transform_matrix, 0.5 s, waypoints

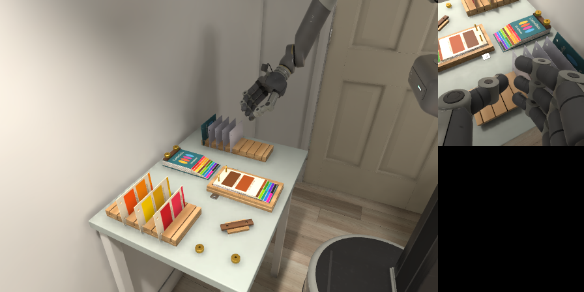R 616 -62 149, 38 70 -61, 84 -53 -8, 7, tips 0 -16 175, 30 14 178, 0 14 178, -30 14 178. Base. Camera 369 869 599, 32 -79 -53, -93 -37 -1
matrix: 0.376 0.843 0.385 0.616 0.482 -0.532 0.696 -0.062 0.791 -0.076 -0.607 0.149; gripper: 0.007; thumb: 0.000 -0.016 0.175; index: 0.030 0.014 0.178; middle: 0.000 0.014 0.178; ring: -0.030 0.014 0.178
base: 0.000 0.000 0.000

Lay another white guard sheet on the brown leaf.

matrix: 0.084 0.948 0.308 0.655 0.699 -0.277 0.659 -0.090 0.710 0.160 -0.686 0.130; ring: -0.030 0.013 0.178
